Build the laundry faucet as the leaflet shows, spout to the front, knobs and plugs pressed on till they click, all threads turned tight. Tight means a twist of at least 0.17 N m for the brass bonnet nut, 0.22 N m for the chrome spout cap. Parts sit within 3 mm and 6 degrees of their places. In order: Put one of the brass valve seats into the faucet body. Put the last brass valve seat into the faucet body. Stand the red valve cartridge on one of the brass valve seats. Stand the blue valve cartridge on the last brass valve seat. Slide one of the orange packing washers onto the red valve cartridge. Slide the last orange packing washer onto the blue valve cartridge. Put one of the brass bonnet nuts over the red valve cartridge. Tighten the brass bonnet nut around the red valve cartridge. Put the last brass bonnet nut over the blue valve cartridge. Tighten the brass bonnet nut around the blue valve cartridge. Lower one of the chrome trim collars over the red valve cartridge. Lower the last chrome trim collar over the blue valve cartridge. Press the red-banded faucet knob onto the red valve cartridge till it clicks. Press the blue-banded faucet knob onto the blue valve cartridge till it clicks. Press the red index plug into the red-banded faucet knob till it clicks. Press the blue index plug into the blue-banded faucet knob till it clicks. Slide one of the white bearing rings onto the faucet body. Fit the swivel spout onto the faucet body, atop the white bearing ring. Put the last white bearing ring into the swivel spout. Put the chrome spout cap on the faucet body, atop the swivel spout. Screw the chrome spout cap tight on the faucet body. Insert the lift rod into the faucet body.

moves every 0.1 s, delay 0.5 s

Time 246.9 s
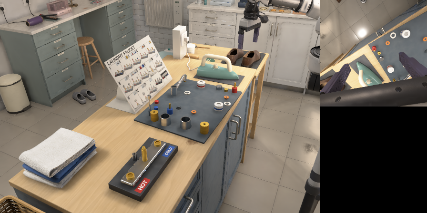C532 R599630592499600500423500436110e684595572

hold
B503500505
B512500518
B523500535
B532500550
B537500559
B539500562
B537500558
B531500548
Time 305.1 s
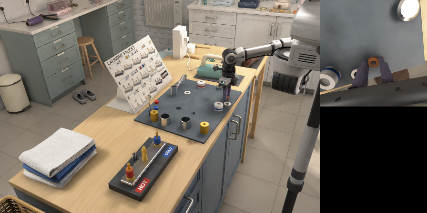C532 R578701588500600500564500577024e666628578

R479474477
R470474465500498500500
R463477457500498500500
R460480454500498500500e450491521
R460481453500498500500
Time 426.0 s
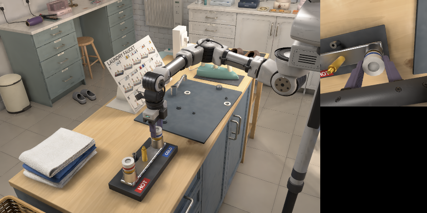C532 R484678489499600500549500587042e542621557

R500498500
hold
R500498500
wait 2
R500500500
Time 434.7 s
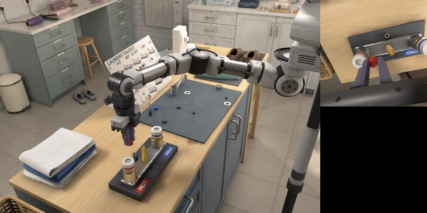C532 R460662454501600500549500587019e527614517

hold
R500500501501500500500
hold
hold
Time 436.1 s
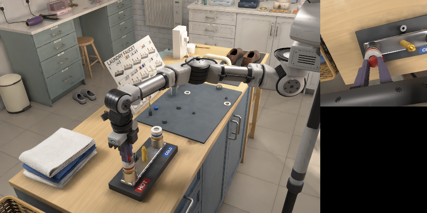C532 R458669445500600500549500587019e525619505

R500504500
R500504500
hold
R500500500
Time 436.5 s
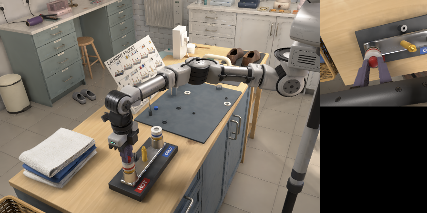C532 R458670445500600500549500587019e525619505

hold
hold
hold
hold
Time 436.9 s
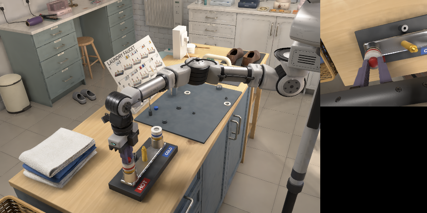C532 R458671445500600500549500587019e525620505

hold
R500502500
R500505500
R500507500
R500509500
R500510500
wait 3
R500507500
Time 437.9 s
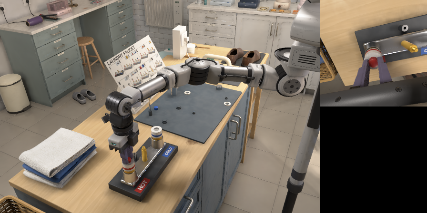C532 R459671445500600500549500587019e525620505

R500504500
R500501500
R500498500
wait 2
R500498500500500500515
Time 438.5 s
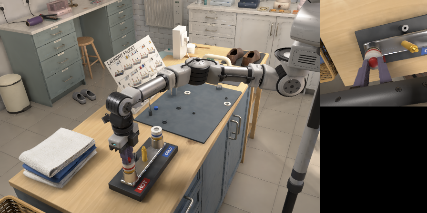C532 R458672445500600500549500587019e525620505

hold
hold
hold
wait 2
R500500501
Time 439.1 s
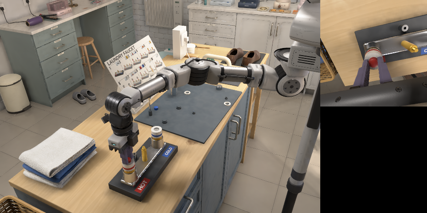C532 R458672445500600500549500587019e525620505

R501492505500499500500
R502483512500498500500
R504479528500495500500
R506480544500492500500
R507483556499490500500
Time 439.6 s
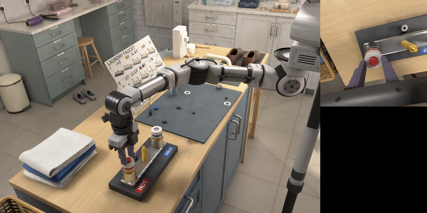C532 R458671445500600500549500587034e525620505

R509487560499490500500
R510491561500490499500
R509493561500489499500
R508495561500489499500
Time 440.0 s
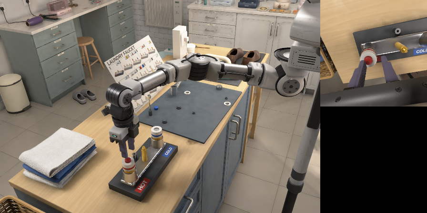C532 R460665451500600500546500589034e526616511

R509497562500489499500
R510499562500489500500
R509500562500489500500
R509502562500489499500
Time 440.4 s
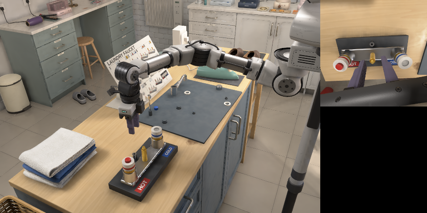C532 R465659477500600500532500595034e532613535

R509504562500489499500
R509506561500489500500e526509531
R509508561500490500500e525511528
R509511560500490500500
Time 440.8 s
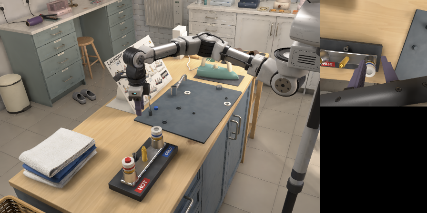C532 R470658503499600500516501599034e543612555

R509514560500489500500
R508519559501490500500
R508525555501491500500
R507535547500492500500
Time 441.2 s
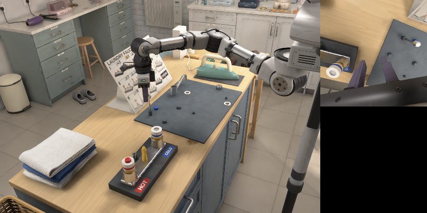C532 R475659530500600499499501600034e555615569

R505544537500493500500
R503549521
R501548507
R500537500500499500500
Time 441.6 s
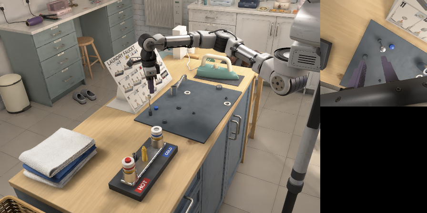C532 R480665556500600500483500599034e566619579

R500524499
R500513500
R500508500
hold
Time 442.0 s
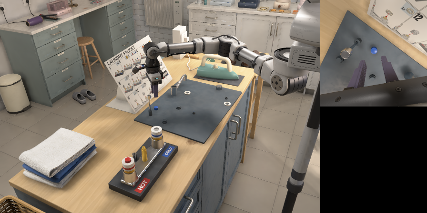C532 R483683572500600500474500597034e572629584

hold
hold
R501504500
R501509500
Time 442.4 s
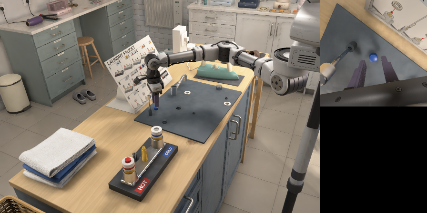C532 R483695573500600500473500596034e572635584

R500510500
R500508500
R500505500
hold
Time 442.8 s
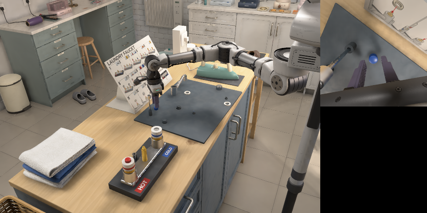C532 R483696573500600500473500596034e572635584

hold
hold
R500500500500500500466
hold
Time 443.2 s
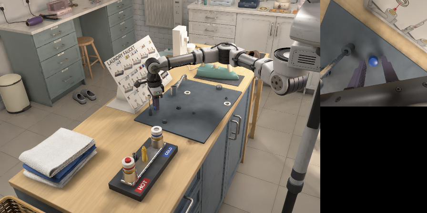C532 R483700573500600500473500596034e572637584

hold
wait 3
R500494500
R500484500
R500469500
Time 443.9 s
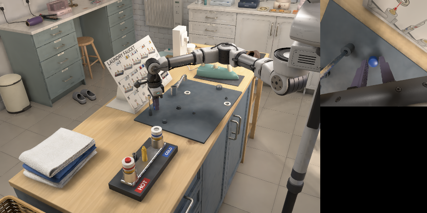C532 R483701573500600500473500596021e572637584

R500454499500501500500
R500445494500502500500
R501442485500504499500
R501447472500508499500
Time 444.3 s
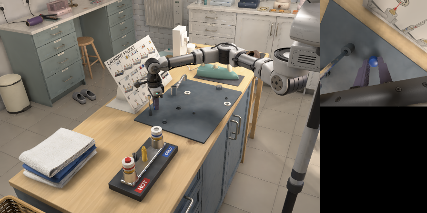C532 R483700573500600500473500596019e572637584

R502454460500511500500
R503464450500513500500
R503474444500515500500
R503482440500516500500
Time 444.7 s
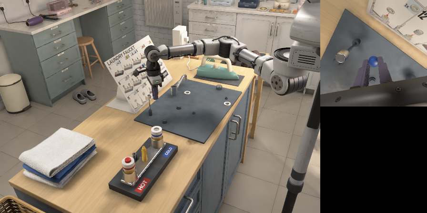C532 R483681571499600500474500597019e572627584

R503489439500517499500
R504495438500517499500
R504500437500517500500
R504505437500517500500e477499478
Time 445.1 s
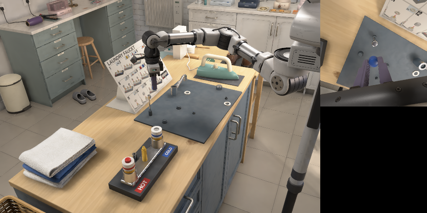C532 R484661555500600500490500599019e569616580

R503510438500517500500
R503516443500516500500
R503519449500514501500
R503520461499511501500
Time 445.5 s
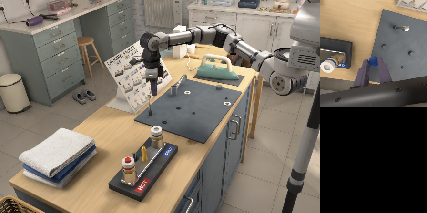C532 R484656528500600500515500599019e560610572

R502518476499507500500
R501514489
R500509496500501500500
R500505499
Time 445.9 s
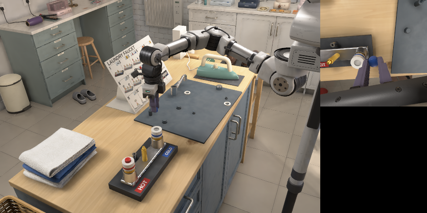C532 R484660501501600501539499592019e549609562

R500502500
hold
hold
R500501500
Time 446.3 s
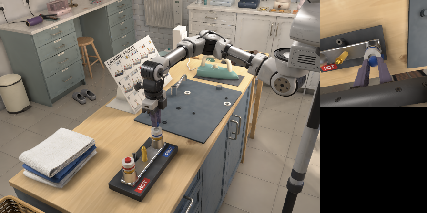C532 R484668489500600500549500587019e544612556

R499502500
R499503500
R500503500
hold
R500502500
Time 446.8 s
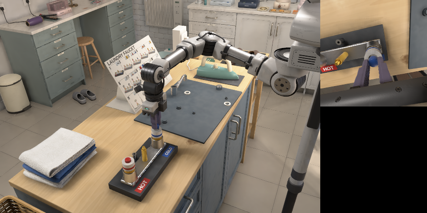C532 R484669489500600500549500587019e544612556

R500503500
R500503500
R500503500
R500504500
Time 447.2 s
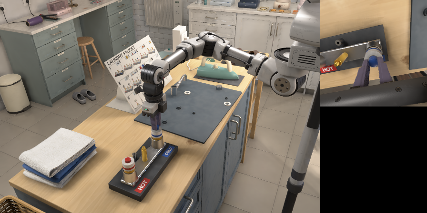C532 R484670489500600500549500587019e543613556

hold
R500500500
hold
hold
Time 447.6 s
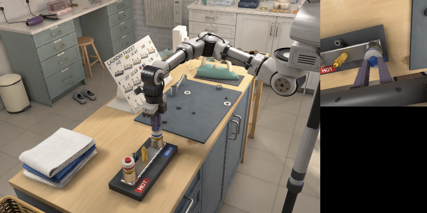C532 R484671489500600500549500587019e543613556

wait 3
R500503500
R500505500
R500507500
R500509500
R500510500
hold
R500510500
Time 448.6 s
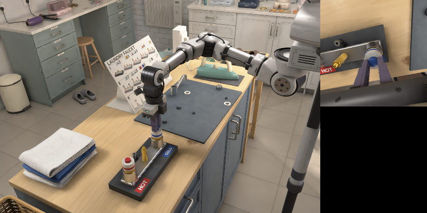C532 R484672489500600500549500587019e543614556

R500509500
R500507500
R500504500
R500501500
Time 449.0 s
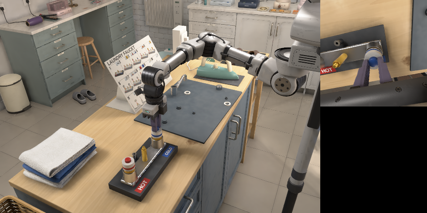C532 R484672489500600500549500587019e543614556

R500499500
R500498500
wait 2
R500498500500500500527
hold
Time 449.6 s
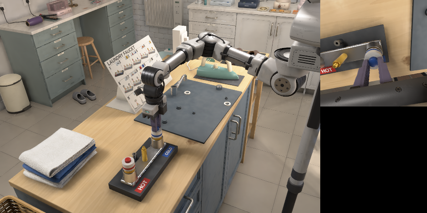C532 R484672489500600500549500587019e543614556

hold
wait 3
R500501500
hold
R502495502
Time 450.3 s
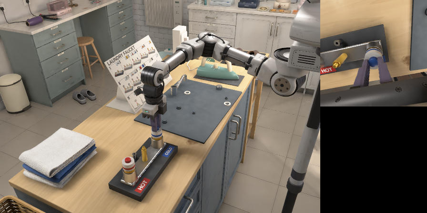C532 R484672489500600500549500587026e543614556

R504485504
R513480514
R528482529500501500500
R539489541
R544497546500501500500
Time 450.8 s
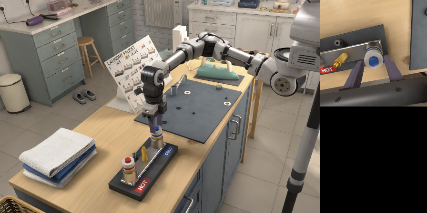C532 R484671489500600500549500587046e543613556

R546504547500502500500e550504543
R546508546
R545511547500501499500
R545514547500501499500
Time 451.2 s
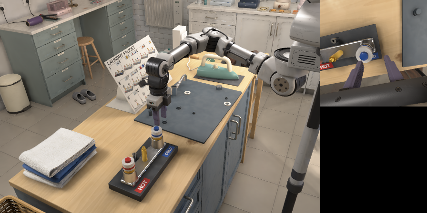C532 R491665495500600500550500587046e550609563

R546516546500501499500
R545516545500501499500
R544517545500501499500e569519517
R544519545500502499500
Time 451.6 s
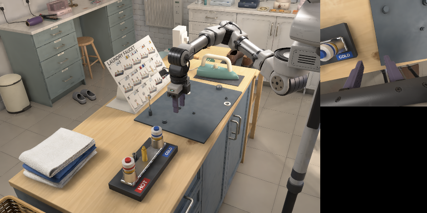C532 R511665514499600500552500586046e572610580

R544521545
R544522544500501500500
R543523544500501500500
R542525543
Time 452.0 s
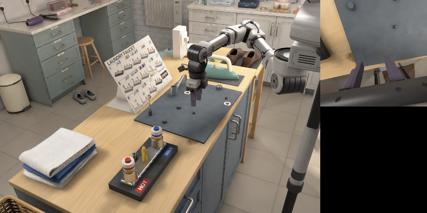C532 R532672534499600500553500585046e601614591

R539526541500501499500
R536528537
R528526529501501500500e537516482
R518521518501501500500
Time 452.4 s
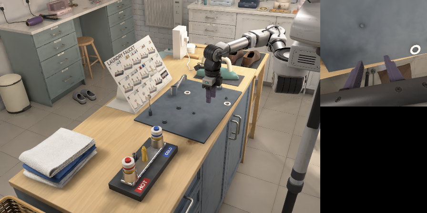C532 R552681553500600500555500584046e633623592

R509515510
R504510505
R501505501
R500502500
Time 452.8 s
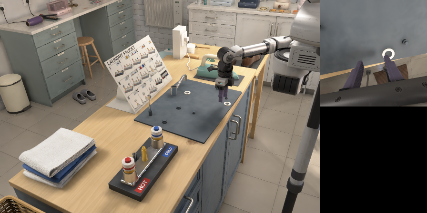C532 R570692570500600499556501583046e659630582

hold
hold
R500506500
R501511500
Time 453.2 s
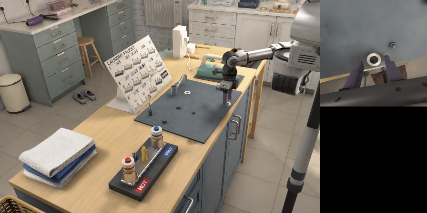C532 R576699575500600500556500583046e665634579

R501508500
R500503500
hold
hold
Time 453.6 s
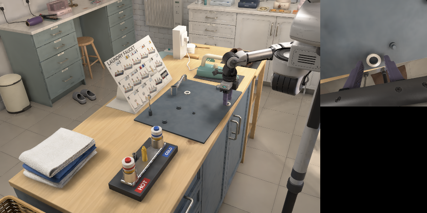C532 R576700575500600500556500583046e665634579

R500500500500500500460
R500500500500500500460
R500500500500500500460
R500500500500500500460
R500500500500500500467
hold
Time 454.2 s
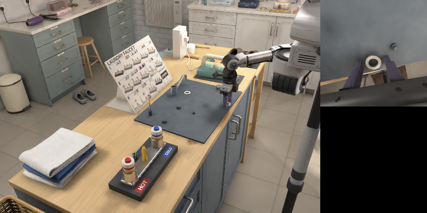C532 R576703575500600500556500583046e665636579

R499494500
R498483498
R492473490
R480467477
R470466466
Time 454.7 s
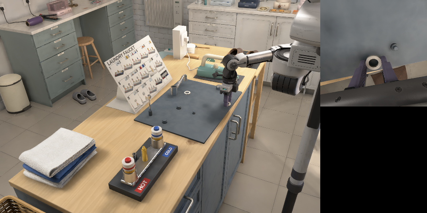C532 R576703575500600500556500583033e665636579

R464470459500499500500
R461474456
R459478454499499500500
R458481453499499500500
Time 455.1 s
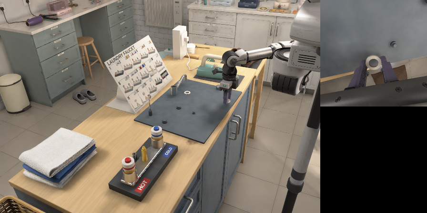C532 R574696573500600500557500582033e664632580

R458482453500499500500
R458483452500499500500e424487497
R457485452499498500500
R457487452
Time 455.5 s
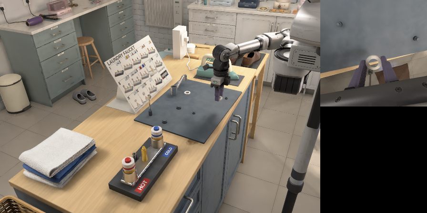C532 R558683557500600501556499583033e642624589

R457488452500499501500
R457489452500499501500
R457490452
R457492452500499501500
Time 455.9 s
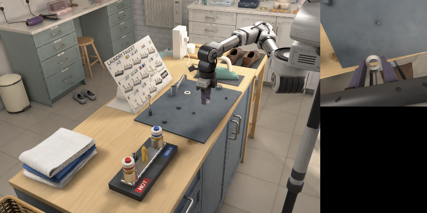C532 R539674537500600501555499584033e609617593

R456493451e446498459
R456495451500499500500
R456497452500498500500
R455500452
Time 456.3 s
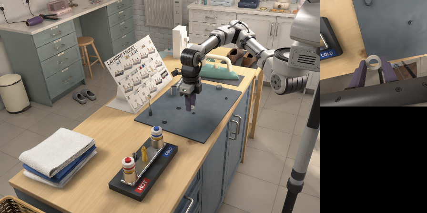C532 R519669517501600500553500585033e578611584

R455502451
R458509454500499501500
R462516459
R471521470
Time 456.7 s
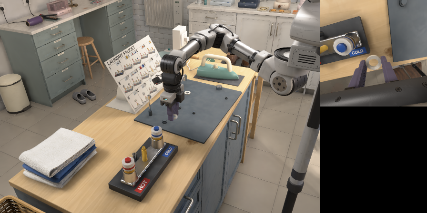C532 R499665496501600500552499586033e554609566

R484523485499499501500
R494519497
R499512501
R500507501
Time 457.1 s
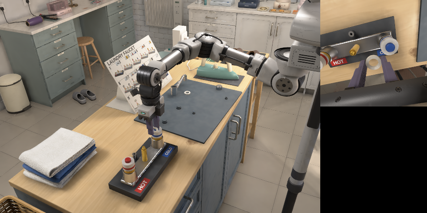C532 R480666475501600500550499587033e536611544

hold
hold
hold
R500501501
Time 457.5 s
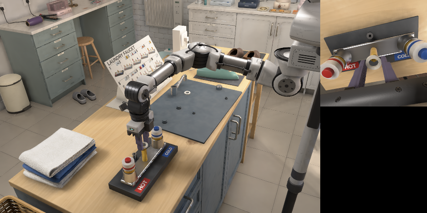C532 R471675467501600500549500587033e531616534

R499502501
R499503501
R500503500
R500503500
R500502500
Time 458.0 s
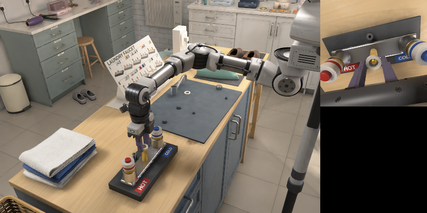C532 R471677467500600500549500587033e531617534

R500502500
R500502500
R500503500
R500505500
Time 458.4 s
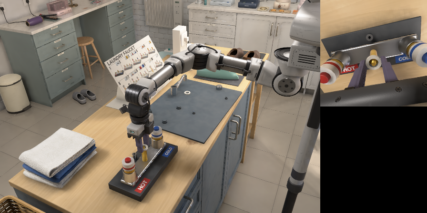C532 R471678467500600500549500587033e531617534

R500507500
R500506500
R500505500
R500505500
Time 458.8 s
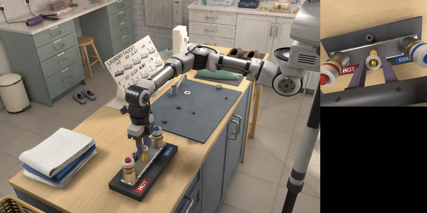C532 R471679467500600500549500587033e531618534

R500506500
R500506500
R500506500
R500506500
